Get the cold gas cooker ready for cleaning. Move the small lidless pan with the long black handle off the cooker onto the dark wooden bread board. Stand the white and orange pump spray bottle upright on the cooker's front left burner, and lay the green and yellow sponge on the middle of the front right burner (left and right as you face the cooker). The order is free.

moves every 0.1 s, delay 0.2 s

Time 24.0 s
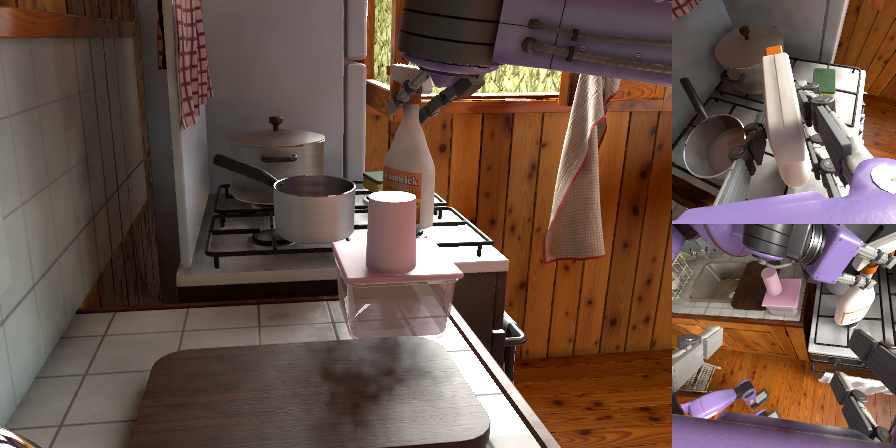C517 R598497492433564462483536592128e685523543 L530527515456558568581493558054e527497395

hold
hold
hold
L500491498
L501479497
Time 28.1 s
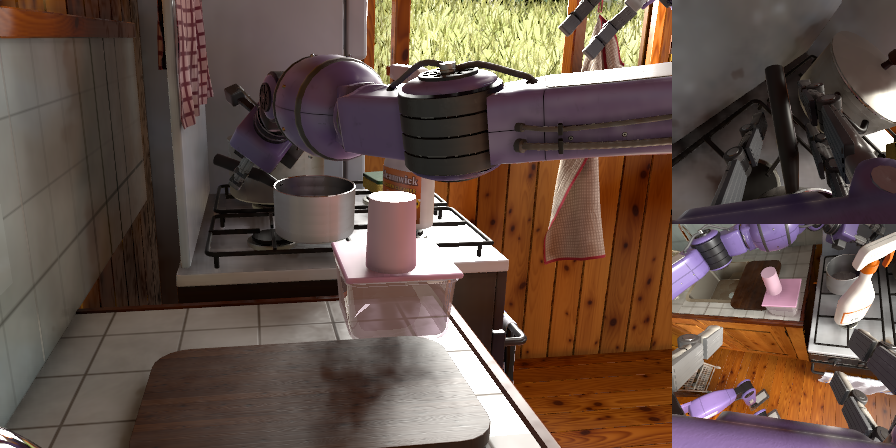C517 R598497492433564462483536592128e685523543 L461558518462557573547444568045e529522401

L500500500
L500500500500499501460
L500500500500499500460
L500500500500500500460
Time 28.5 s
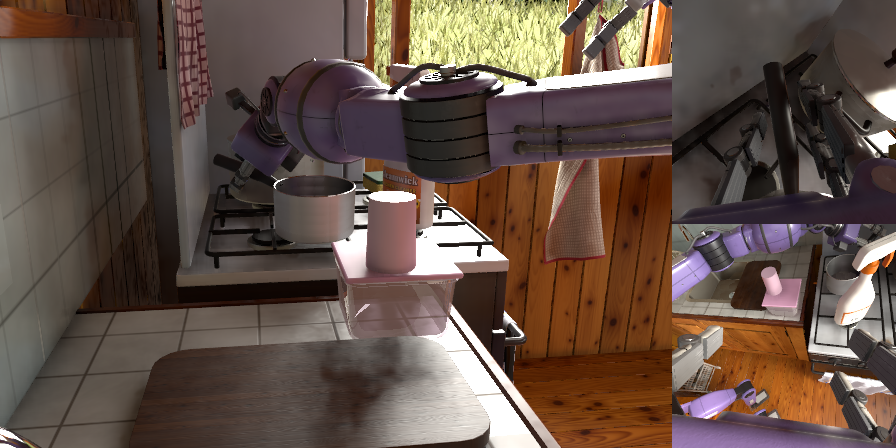C517 R598497492433564462483536592128e685523543 L461558519461557573547444568045e529522402

L500500500
L500500500500500500460
L500500500500500500470
hold
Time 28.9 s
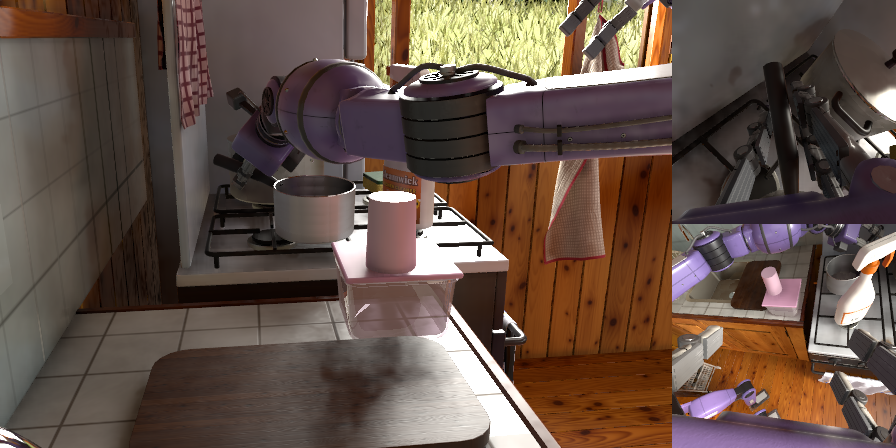C517 R598497492433564462483536592128e685523543 L461558519461557573547444568020e529522402

hold
L500498500
L500492500
L500485500
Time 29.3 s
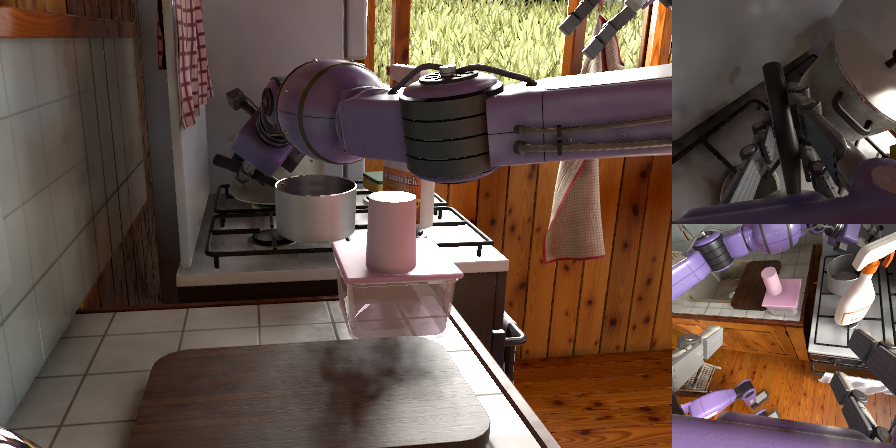C517 R598497492433564462483536592128e685523543 L461558519461556573548444568020e529522402

L501477500
L501473500
L501477499499500499500e498485502
L500485499e499489501
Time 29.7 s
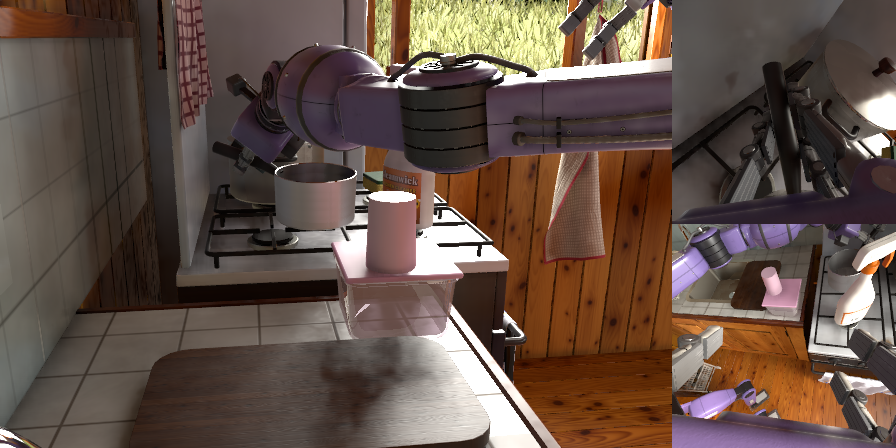C517 R598497492433564462483536592128e685523543 L461550519461556573548445568020e528518401

L500493500e500495501
L500498500500500499500e500498501
hold
hold
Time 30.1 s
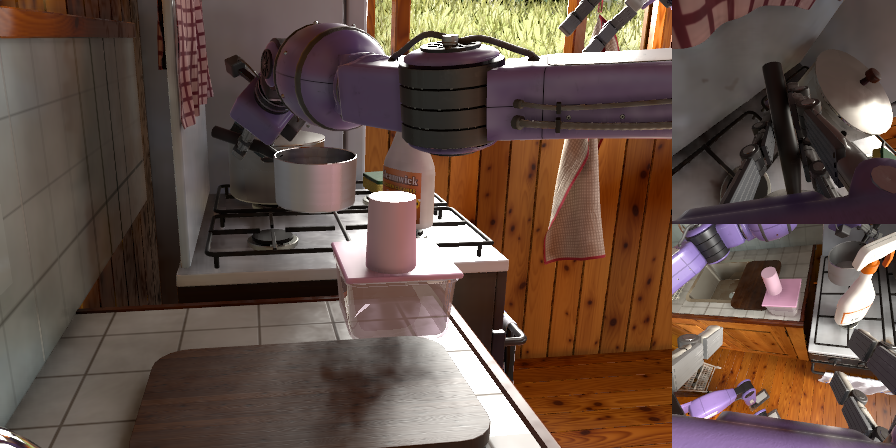C517 R598497492433564462483536592128e685523543 L461546519461557573547445568020e528515401

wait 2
L502489498
L504478495
L509468483499498499500
L514466470499497499500
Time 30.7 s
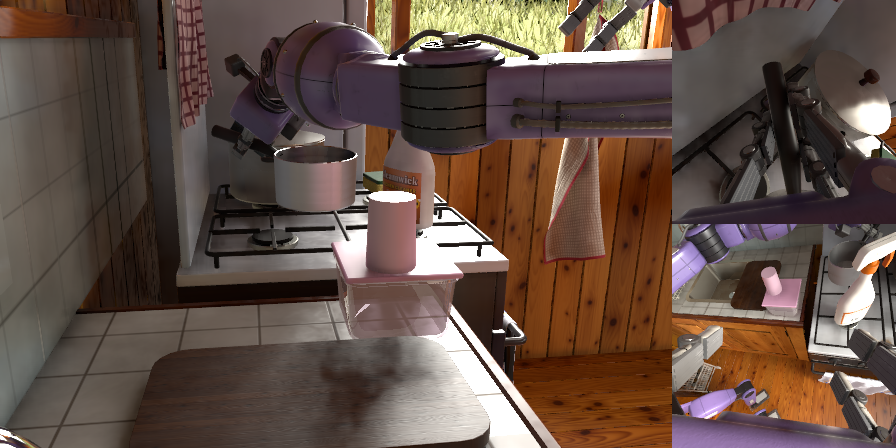C517 R598498493433564462483536592128e685523543 L461543518461556573547444568020e527513400

L517467462500497499500
L518470458499496499500
L518473456499495499500
L518475454499495498500
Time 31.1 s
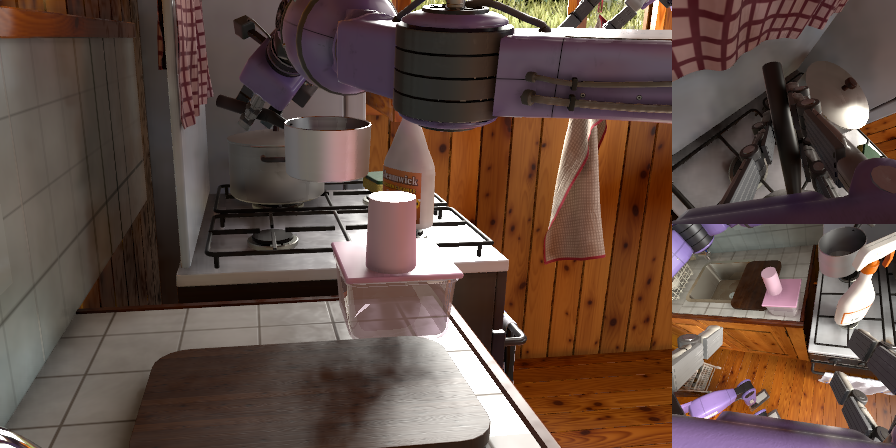C517 R598497492433564462483536592128e685523543 L467529505458557571544445571020e525505381

L515479451499495498500
L512482449499494499500e508483454
L509486447499493499500e511483454
L505488446499493499500e514486453
